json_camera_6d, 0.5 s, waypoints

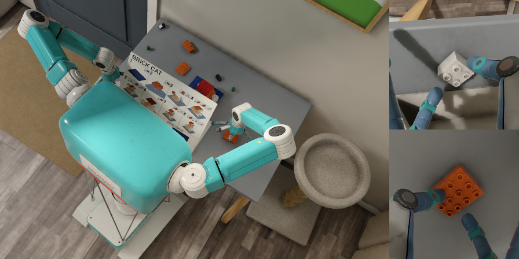R 168 16 1844, -11 39 92, 40 -83 40, 29, tips 0 -21 123, 96 0 109, 0 21 123, -96 0 109. L -364 -216 1898, 5 36 93, -20 -91 36, 41, tips 0 27 123, 94 0 110, 0 -28 123, -96 0 108. Base. Camera 1732, 11 -39 -92
{"right": {"position": [0.168, 0.016, 1.844], "rotation": [-0.910, -0.410, 0.060, 0.399, -0.826, 0.398], "gripper": 0.029, "thumb": [0.000, -0.021, 0.123], "index": [0.096, 0.000, 0.109], "middle": [0.000, 0.021, 0.123], "ring": [-0.096, 0.000, 0.109]}, "left": {"position": [-0.364, -0.216, 1.898], "rotation": [-0.979, 0.201, -0.029, -0.197, -0.910, 0.365], "gripper": 0.041, "thumb": [0.000, 0.027, 0.123], "index": [0.094, 0.000, 0.110], "middle": [0.000, -0.028, 0.123], "ring": [-0.096, 0.000, 0.108]}, "base": [0.000, 0.000, 0.000]}

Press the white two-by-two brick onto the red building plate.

{"right": {"position": [0.168, 0.016, 1.844], "rotation": [-0.910, -0.411, 0.060, 0.399, -0.826, 0.398], "gripper": 0.029, "thumb": [0.000, -0.021, 0.123], "index": [0.096, 0.000, 0.108], "middle": [0.000, 0.021, 0.123], "ring": [-0.096, 0.000, 0.109]}, "left": {"position": [-0.366, -0.209, 1.914], "rotation": [-0.979, 0.201, -0.028, -0.197, -0.911, 0.363], "gripper": 0.011, "thumb": [0.000, -0.004, 0.108], "index": [0.092, 0.000, 0.113], "middle": [0.000, 0.013, 0.099], "ring": [-0.091, 0.000, 0.112]}, "base": [0.000, 0.000, 0.000]}
